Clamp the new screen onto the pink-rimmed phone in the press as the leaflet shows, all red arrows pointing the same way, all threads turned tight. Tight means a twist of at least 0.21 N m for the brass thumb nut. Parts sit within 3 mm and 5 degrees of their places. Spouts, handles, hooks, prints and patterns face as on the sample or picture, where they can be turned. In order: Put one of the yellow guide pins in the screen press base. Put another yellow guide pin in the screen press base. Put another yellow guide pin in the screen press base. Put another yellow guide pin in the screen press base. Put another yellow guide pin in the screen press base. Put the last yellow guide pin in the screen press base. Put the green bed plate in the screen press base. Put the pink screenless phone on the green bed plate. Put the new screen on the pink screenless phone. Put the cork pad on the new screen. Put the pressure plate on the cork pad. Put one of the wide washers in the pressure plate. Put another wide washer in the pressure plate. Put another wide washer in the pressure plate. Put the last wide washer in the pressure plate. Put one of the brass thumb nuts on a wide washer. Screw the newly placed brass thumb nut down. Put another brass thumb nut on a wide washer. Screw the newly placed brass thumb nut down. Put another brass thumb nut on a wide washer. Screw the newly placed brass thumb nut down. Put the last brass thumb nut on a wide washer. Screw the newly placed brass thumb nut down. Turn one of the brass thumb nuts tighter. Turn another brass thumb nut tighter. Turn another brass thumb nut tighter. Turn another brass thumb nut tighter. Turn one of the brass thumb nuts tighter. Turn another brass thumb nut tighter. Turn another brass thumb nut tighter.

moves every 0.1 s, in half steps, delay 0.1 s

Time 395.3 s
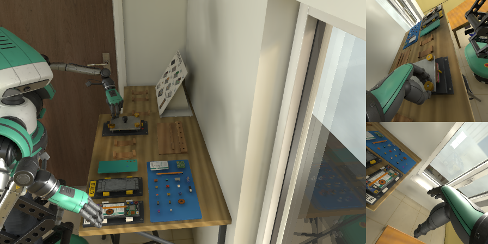C529 R434683430500600499599500513096t515488623i521606624m504606625r487607622l472604602e360701417 L415714650500600500448501585016t508468623i525437626m506438624r490457556l478458551e325647654

L498500500502508500500t504475491
L498500500502508500500
L498500500500508500500
L496500500500510500500t504475491i497517494
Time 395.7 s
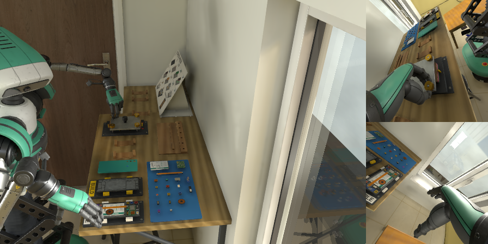C529 R434683430500600499599500513096t515488623i521606624m504606625r487607622l472604602e360701417 L415714650500600500452500588016t510469623i524436626m506438624r490457556l478458551e326648654

L496500500500514502500
L496500500500518502500
L496500500500520500500t504474490i497518493m500508496
L496500500500520500500
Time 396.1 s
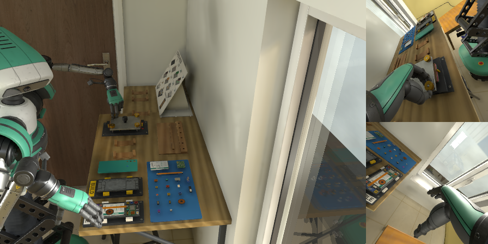C529 R434683430500600499599501513096t515488623i521606624m504606625r487607622l472604602e360701417 L415714650500600500459500591017t511469624i524436626m506439624r490457556l478458551e328649655

hold
hold
hold
L494500498500510502500
